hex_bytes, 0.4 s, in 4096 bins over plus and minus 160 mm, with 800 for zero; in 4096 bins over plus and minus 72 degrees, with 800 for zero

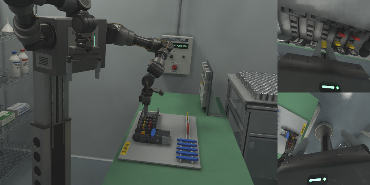R -204 279 1241, 1 100 0, -81 0 -58, 110. L 79 611 1800, 0 100 1, -12 1 -99, 17. Base. Camera 687, 2 26 97, 100 -6 0

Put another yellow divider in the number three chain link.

8008008008008008000007FC8068CA800800800FFF800800800
